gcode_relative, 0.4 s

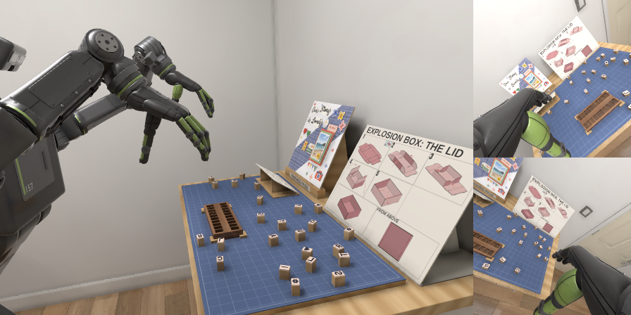R 490 -226 306, 0 0 -100, 100 0 0, 96, tips 15 -12 123, 21 106 124, 4 106 125, -13 107 122, -28 104 102. L 503 154 335, 0 0 -100, -100 0 0, 96, tips 15 12 123, 21 -106 124, 4 -106 125, -13 -107 122, -28 -104 102. Base. Camera 573 -851 456, 6 97 -26, 99 -8 -7

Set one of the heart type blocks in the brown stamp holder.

T2 G91 G1 X0.3 Y-0.1 Z-0.1 A0.0 B0.0 C0.0 S85.5
T2 M100 (index) -4.0 0.0 0.0
T2 M100 (middle) 0.0 44.3 -15.0
T2 M100 (ring) 0.0 42.0 -6.0
T2 M100 (little) 2.0 24.0 7.0
